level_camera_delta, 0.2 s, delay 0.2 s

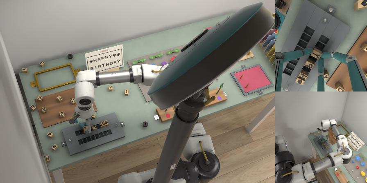R -74 1533 698, -1 100 -2, -39 1 92, 16, tips 0 -31 201, 6 3 200, -6 3 200. Base. Camera 1572, 10 86 50, 99 -11 0

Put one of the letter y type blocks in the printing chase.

R500510500500500500485t500504499i498496499m502497500 B500500500
